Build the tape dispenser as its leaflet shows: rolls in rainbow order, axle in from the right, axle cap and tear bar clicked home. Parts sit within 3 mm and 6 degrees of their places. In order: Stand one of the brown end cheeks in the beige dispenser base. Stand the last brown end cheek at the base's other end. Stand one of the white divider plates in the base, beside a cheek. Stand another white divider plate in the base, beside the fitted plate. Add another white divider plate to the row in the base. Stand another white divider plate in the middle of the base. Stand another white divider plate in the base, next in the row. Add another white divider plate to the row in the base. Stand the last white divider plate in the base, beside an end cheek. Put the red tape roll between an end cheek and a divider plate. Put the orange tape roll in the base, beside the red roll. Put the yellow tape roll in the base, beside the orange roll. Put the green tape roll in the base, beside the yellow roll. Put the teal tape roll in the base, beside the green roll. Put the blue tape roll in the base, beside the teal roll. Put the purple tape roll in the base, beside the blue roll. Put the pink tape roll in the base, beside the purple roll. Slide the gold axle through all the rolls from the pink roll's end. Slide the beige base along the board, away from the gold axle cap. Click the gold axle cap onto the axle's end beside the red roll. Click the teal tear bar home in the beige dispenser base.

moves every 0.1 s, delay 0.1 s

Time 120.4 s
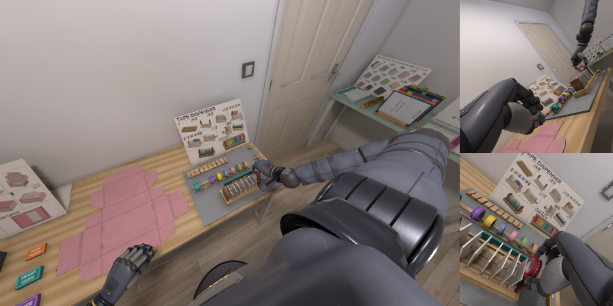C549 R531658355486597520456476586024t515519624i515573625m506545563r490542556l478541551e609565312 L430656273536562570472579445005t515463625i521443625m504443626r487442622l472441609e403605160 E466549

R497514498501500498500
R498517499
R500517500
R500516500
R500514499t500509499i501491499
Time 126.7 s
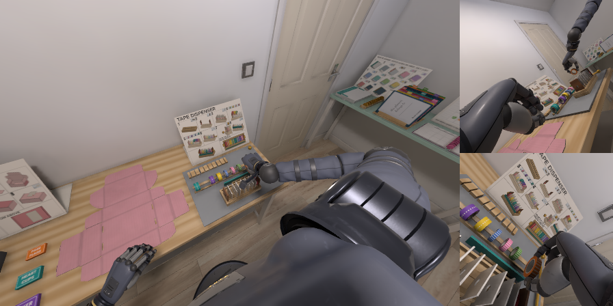C549 R522655360510594532450476584025t515518624i515572626m506545563r490542557l478542552e604582312 L430656273536562570472579445005t515463625i521443625m504443626r487442622l472441609e403605160 E466549

R510502479r500501499l500500499
R506502489
hold
hold
hold
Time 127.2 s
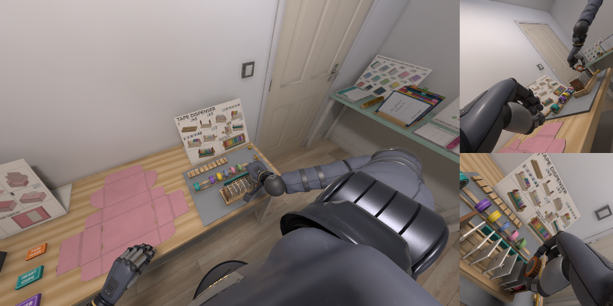C549 R525655352511594533450476583025t515518624i515572626m506545563r490543556l478542551e605580311 L430656273536562570472579445005t515463625i521443625m504443626r487442622l472441609e403605160 E466549

hold
R499501500
R499503500 L500500500
R499504500
R498503499
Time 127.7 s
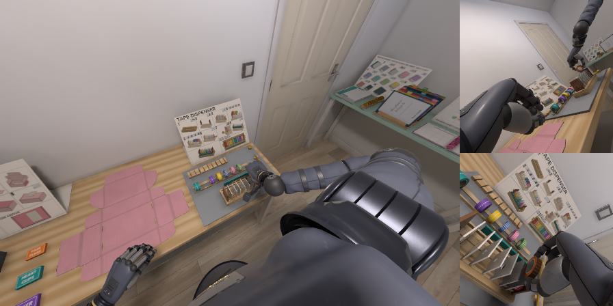C549 R525656352511594533450477583025t515518624i515572626m506545563r490543556l478542551e605581310 L430656273536562570472579445005t515463625i521443625m504443626r487442622l472441609e403605160 E466549

R498502498
R498501499
R500502500498500504500
R503504501496500508500
R505504502495500509500
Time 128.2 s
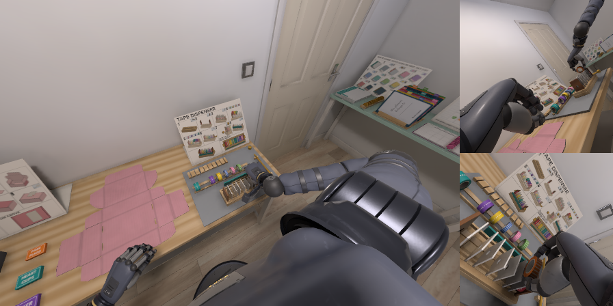C549 R524658352507595531451476584025t515518624i515572626m506545563r490543556l478542551e606580310 L430656273536562570472579445005t515463625i521443625m504443626r487442622l472441609e403605160 E466549

R505504502495500509500
R503503502496500507500
hold
hold
hold
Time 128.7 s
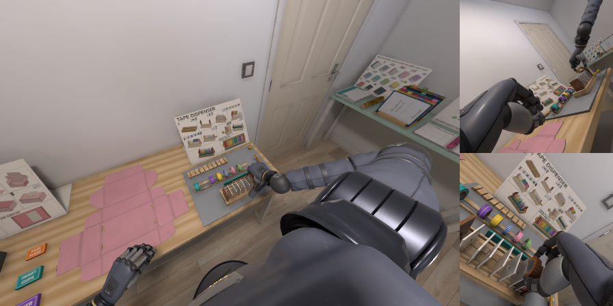C549 R526659352496597525454476585025t515518624i515572626m506545563r490543556l478542551e607575310 L430656273536562570472579445005t515463625i521443625m504443626r487442622l472441609e403605160 E466549

hold
R502506501498500505500
R504513502495500510500
R504517501
R501518501499500502500
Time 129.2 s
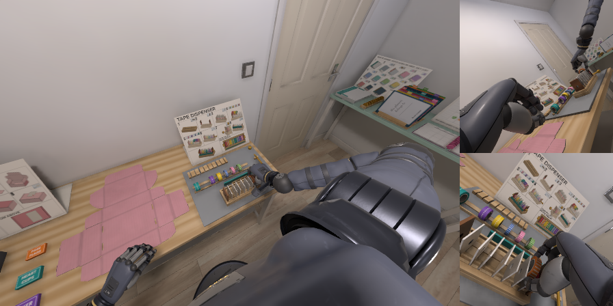C549 R526663353488597521455476586025t515518624i515572626m506545563r490543556l478542551e608575310 L430656273536562570472579445005t515463625i521443625m504443626r487442622l472441609e403605160 E466549

R500518500
R500515500t501510499i501491498
R500508499t500503500i500497500
Rt500499500i500501500
Rt500498500i500502500
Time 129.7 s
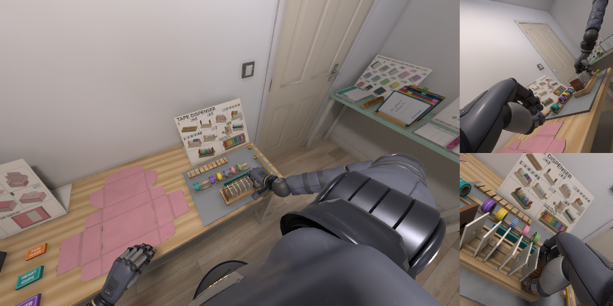C549 R526670353487597521456476586026t515517625i515573626m506545563r490543556l478542551e607581307 L430656273536562570472579445005t515463625i521443625m504443626r487442622l472441609e403605160 E466549

Rt500497500i500503500
Rt500496500i500504500
Rt500494500i500508500m500499505r500500504l501498504
Rt500497500m500499506r500498505l500499503
Ri500504500m500500506r500498510l501498506
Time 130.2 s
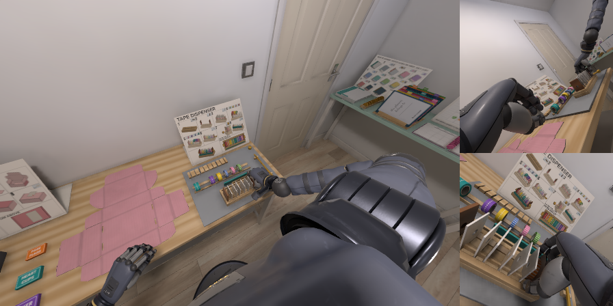C549 R526670353487597520456476586036t515511625i515581626m506544567r490542559l478540553e607581307 L430656273536562570472579445005t515463625i521443625m504443626r487442622l472441609e403605160 E466549

Rm500500506r499499507
Rt500501500m500500502r499500506l500500503
Rm500500503r500500502l500500502
Ri500499500m500500504l500500502
hold
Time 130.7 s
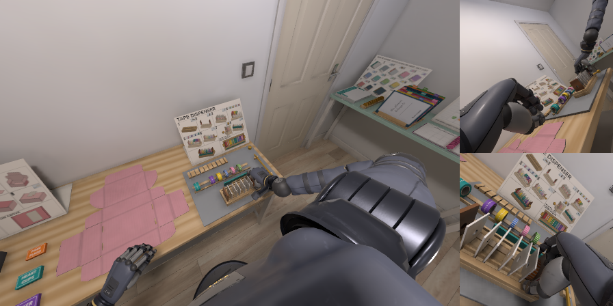C549 R526670353487597521456476586035t515512625i515582626m506544571r490540567l478539558e607581307 L430656273536562570472579445005t515463625i521443625m504443626r487442622l472441609e403605160 E466549

Rm500500505r500500499
Rm500500505
R500499501m500500506
R500490501
R500479501m499501504
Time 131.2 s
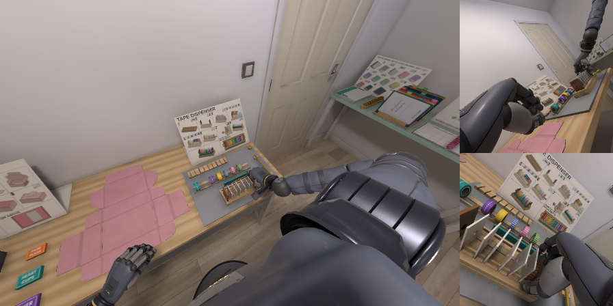C549 R526668353487597520456476586035t515512625i515581626m506543577r490540566l478539559e607579308 L430656273536562570472579445005t515463625i521443625m504443626r487442622l472441609e403605160 E466549

R500472501m500500498
R498470500t500499500i500501500m500500497
R491472501
R480479504m500500498
R467491508m500500499e488528503
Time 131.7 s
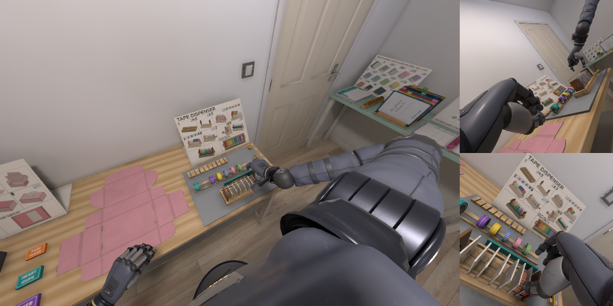C549 R522653354487597521456476586036t515512625i515582626m506544575r490540566l478539559e608571312 L430656273536562570472579445005t515463625i521443625m504443626r487442622l472441609e403605160 E466549

R456501510500500499500
R451504511501499499500
R450505510
R451508511
R455515513500499499500
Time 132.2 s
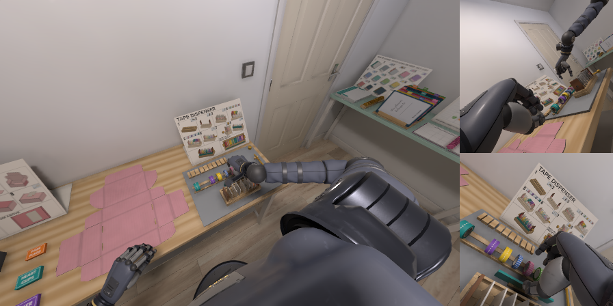C549 R496656360488597521455476586036t515512625i515582626m506544574r490540566l478539559e591597314 L430656273536562570472579445005t515463625i521443625m504443626r487442622l472441609e403605160 E466549

R463526514
R473534514501500500500e468525500
R486536511e478518497
R495533507e486513494
R500528502
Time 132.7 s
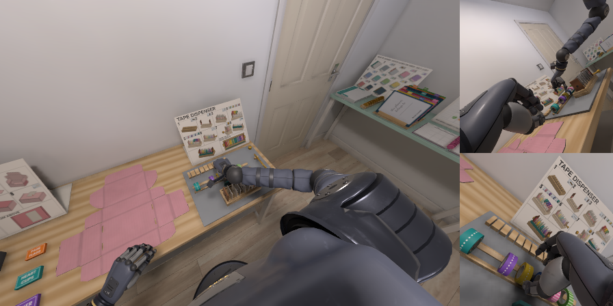C549 R483673366489597521454476585036t515512625i515582626m506544574r490540566l478539559e575610314 L430656273536562570472579445005t515463625i521443625m504443626r487442622l472441609e403605160 E466549

R502520500
R501510500
hold
hold
R501500500t500501500
Rt500504500i500496500
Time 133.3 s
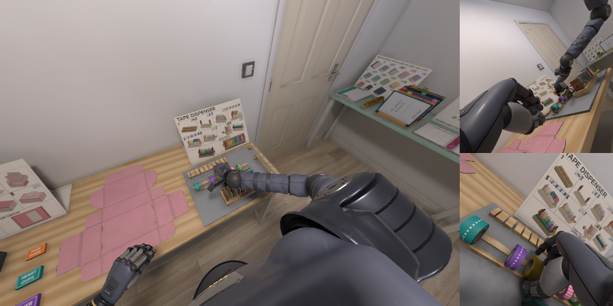C549 R483678366489597521454476585036t515512625i515582626m506544574r490540566l478539559e574612312 L430656273536562570472579445005t515463625i521443625m504443626r487442622l472441609e403605160 E466549

hold
Rt500504500i500496500
Rt500504500i500493500
Rt500504500
Rt500504499i500492499
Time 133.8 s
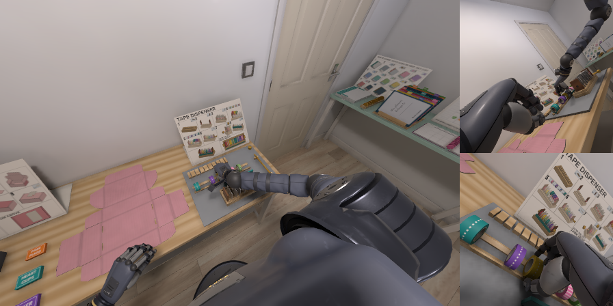C549 R483678366489597521454476585027t515517625i515574626m506544574r490540566l478539559e574612312 L430656273536562570472579445005t515463625i521443625m504443626r487442622l472441609e403605160 E466549

Rt500500499i500496499
Rt500504499i501493498m500500499
Rt501510499i502490498m500500497r500500497l501500498
Rt501514498i501488498
R500492499i501489498m500500497r500500497l501501497
R500481500m500500497r500500497
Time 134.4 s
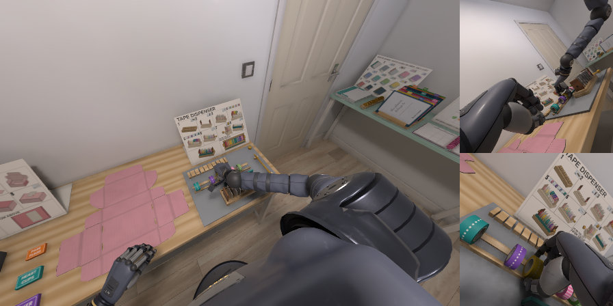C549 R483678366489597521454476586025t515517624i515571625m506544572r490540564l479539557e574612312 L430656273536562570472579445005t515463625i521443625m504443626r487442622l472441609e403605160 E466549

R503469500m500500497l500500498
R507460499501500499500m500500497r500500497l500500498
R519464497502500496500e522478509
R533475494503500494500m500500497r500501497l500501498e529474505
R542484493503500493500
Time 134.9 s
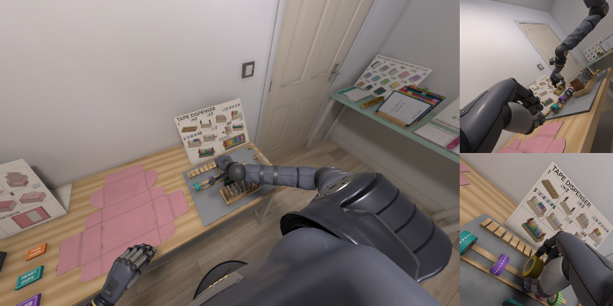C549 R490660365492597524453476585025t515518624i515572625m506544567r490540560l479540554e585602316 L430656273536562570472579445005t515463625i521443625m504443626r487442622l472441609e403605160 E466549

R546488492503501493500m500500497r500501497l500501498
R544491490504501493500
R540494486503500493500
R534497482502500495500m500501498r499501499l500501499
R526499479502500497500
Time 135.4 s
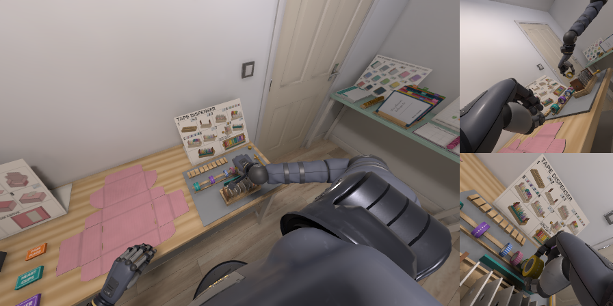C549 R512655360504596529451476584025t515518624i515572625m506544564r490541557l478541552e598589314 L430656273536562570472579445005t515463625i521443625m504443626r487442622l472441609e403605160 E466549

R518501479
R513502481
R508502487
hold
hold
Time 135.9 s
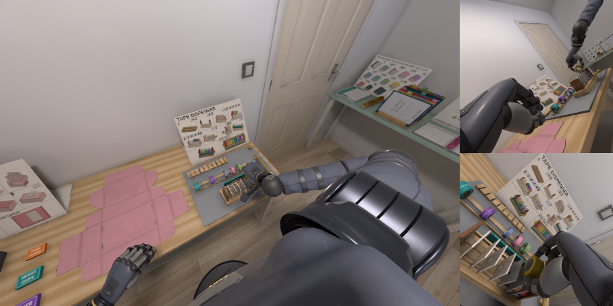C549 R522655350506595531450476583025t515518624i515572625m506545562r489542556l478542551e605581311 L430656273536562570472579445005t515463625i521443625m504443626r487442622l472441609e403605160 E466549

hold
R499501501500501499500
R498503501
R498504500500501499500
R499503499
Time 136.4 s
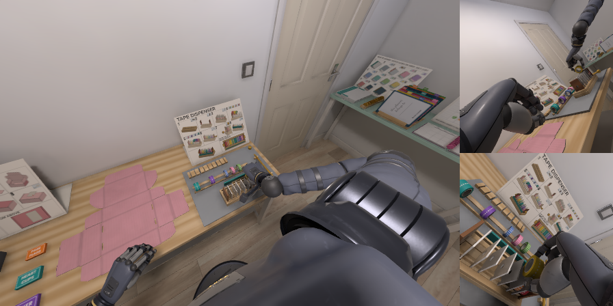C549 R521656350508595531451477584025t515518624i515572625m506545562r489542556l478542551e604584310 L430656273536562570472579445005t515463625i521443625m504443626r487442622l472441609e403605160 E466549

R498502499
R497501498
R496500498
R496500498
R498502499499500503500
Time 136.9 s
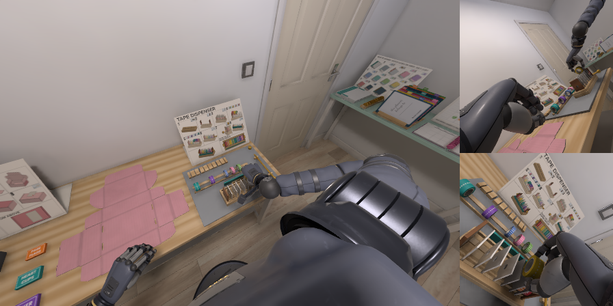C549 R520657349508595531451477584025t515518624i515572625m506545562r489542556l478542551e603586310 L430656273536562570472579445005t515463625i521443625m504443626r487442622l472441609e403605160 E466549

R501504500497500506500
R504504501496500507500e504487503
R504504502496500507500
R503504503497500506500
R502503501498500504500
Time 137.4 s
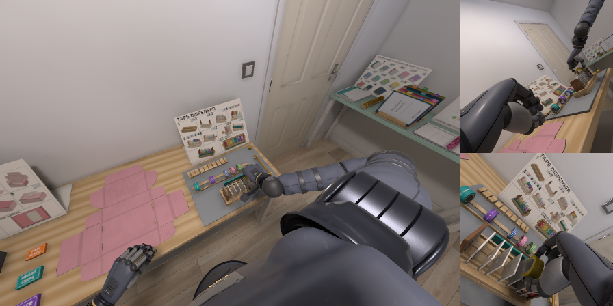C549 R520659350498597525454476586025t515518624i515572625m506545562r489542556l478542551e605581310 L430656273536562570472579445005t515463625i521443625m504443626r487442622l472441609e403605160 E466549

hold
hold
hold
R502506501498500504500
R504513502496501507500
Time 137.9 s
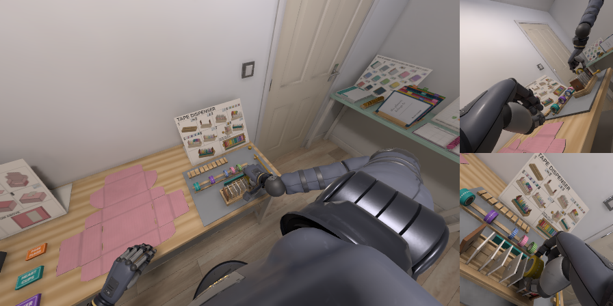C549 R520660350494597524455476586025t515518624i515572625m506545562r489542556l478542551e605580310 L430656273536562570472579445005t515463625i521443625m504443626r487442622l472441609e403605160 E466549

R503517502497501505500
R501518500499500502500
R500517500
R500514500t501509499i501491499r500501500
R500508499t500503500i500497500
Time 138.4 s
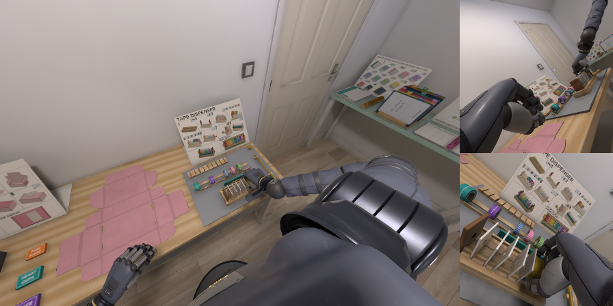C549 R521670350489597521457476587025t515518624i515572625m506545562r490542556l478542551e605585308 L430656273536562570472579445005t515463625i521443625m504443626r487442622l472441609e403605160 E466549

Rt500499500i500501500r500499500
Rt500498500i500502500r500499500
Rt500497500i500503500
Rt500496500i500504500
Rt500496500i500507500m500499505r500500503l501498502
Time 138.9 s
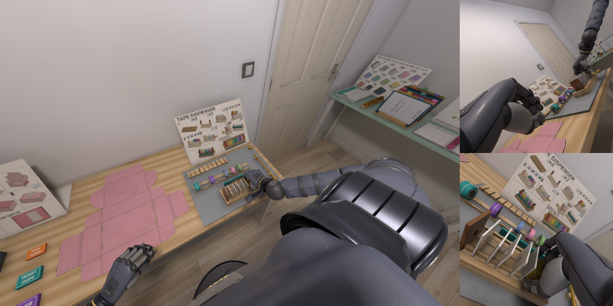C549 R521671350489597521457476587031t514514624i515576626m506545562r490542556l478542551e605586307 L430656273536562570472579445005t515463625i521443625m504443626r487442622l472441609e403605160 E466549

Rt500498500r500499504l500499503
Rm500499510r500499508l500499504
Rm500500508r500499506l500499502
Rm500500507l501497504
Rr500500502l501498503
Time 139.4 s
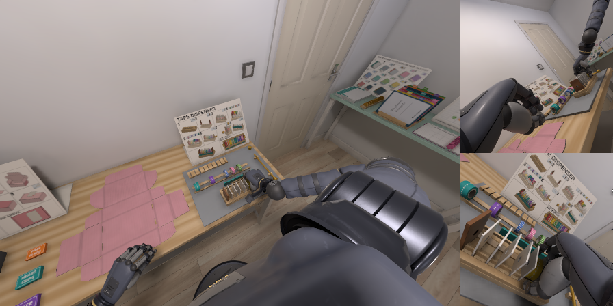C549 R521671350489597521457476587035t514512624i515581626m506543573r490540564l478540555e605586307 L430656273536562570472579445005t515463625i521443625m504443626r487442622l472441609e403605160 E466549

Rl501500504
Rr500500501l500500502
Rl500500501
R500498501
R500489501m499501500
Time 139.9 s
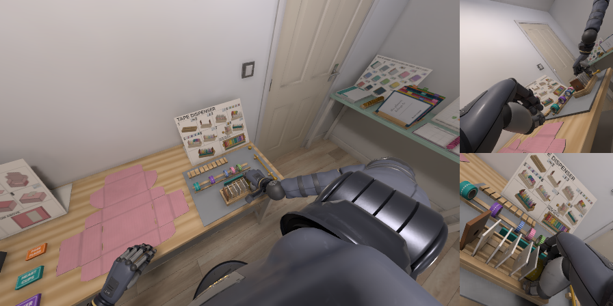C549 R521671350489597521457476587035t514512624i515581626m506543575r490540566l478539559e605586307 L430656273536562570472579445005t515463625i521443625m504443626r487442622l472441609e403605160 E466549

R500479500
R500473500m500500499
R500471501
R498473507
R496477515
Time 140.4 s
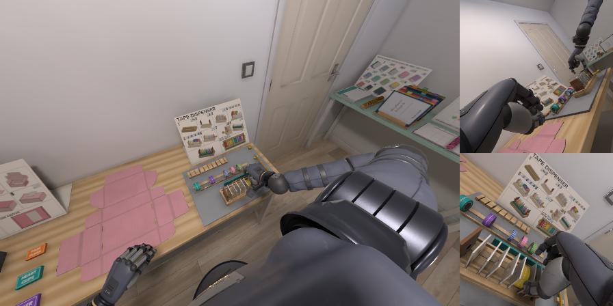C549 R521656352489597521457476587035t514512624i515581626m506543574r490540566l478539559e607575312 L430656273536562570472579445005t515463625i521443625m504443626r487442622l472441609e403605160 E466549

R492488529500499500500
R489501540
R487510545500499500500e485522508
R487516544e481525509
R488525538501499500500
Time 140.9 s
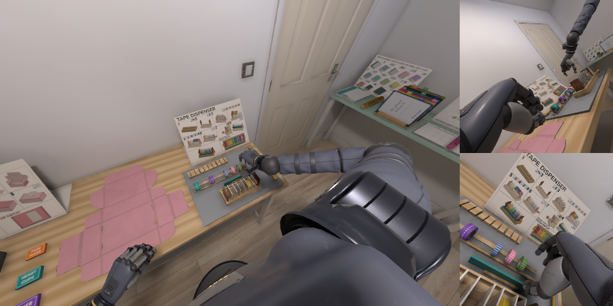C549 R515657372489597520455477586035t514512624i515581626m506543574r490540566l478539559e600582316 L430656273536562570472579445005t515463625i521443625m504443626r487442622l472441609e403605160 E466549

R489534530
R492536518
R496533509
R499529503
R500523499
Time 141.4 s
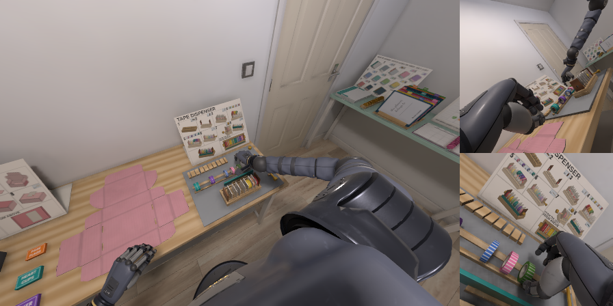C549 R512675382489597521454476586035t514512624i515581626m506543574r490540566l478539559e590597315 L430656273536562570472579445005t515463625i521443625m504443626r487442622l472441609e403605160 E466549

R501512499500500500500
hold
R500500499
hold
hold
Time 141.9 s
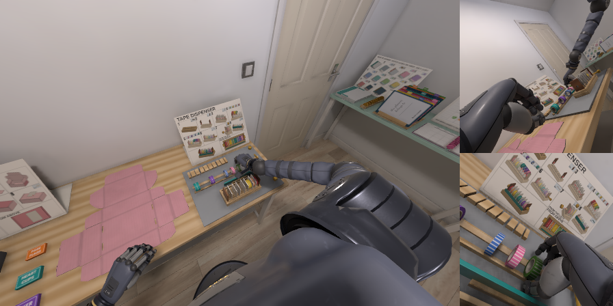C549 R512678382489597521454476586035t514512624i515581626m506543574r490540566l478539559e589599314 L430656273536562570472579445005t515463625i521443625m504443626r487442622l472441609e403605160 E466549

R500500500
Rt500505500i500495500
hold
Ri500495500
Rt500504500i500494500
Rt500504500i500494500
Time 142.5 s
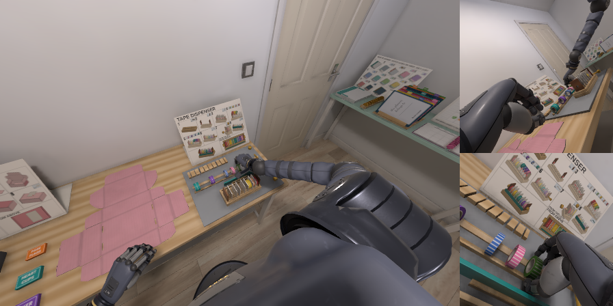C549 R512678382489597521454476586028t515516624i515576626m506543574r490540566l478539559e589599314 L430656273536562570472579445005t515463625i521443625m504443626r487442622l472441609e403605160 E466549

Ri500493500
Rt501502500i501496499
Rt501507499i501492498m500500498r500500498l501501499
Rt501512498i501489497m500500497r500500497l501501497
Rt501513498m500500497
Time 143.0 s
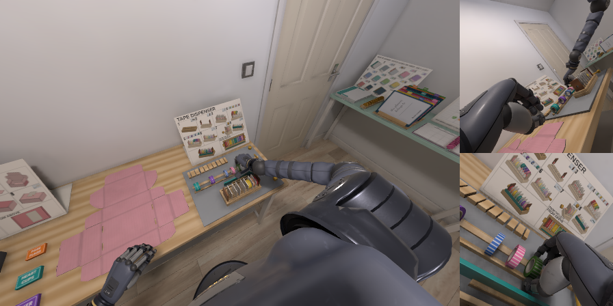C549 R512678382489597521454476586025t515517625i515572625m506543573r490540565l479539559e589599314 L430656273536562570472579445005t515463625i521443625m504443626r487442622l472441609e403605160 E466549

R500494500i501489498m500500497r500500497l501500497
R500482500m500500497r500500497
R500469498501500499500t500513498m500500497l500500498
R499460492501500498500m500500497r500500497l500500498e514473509
R498461480502500496500
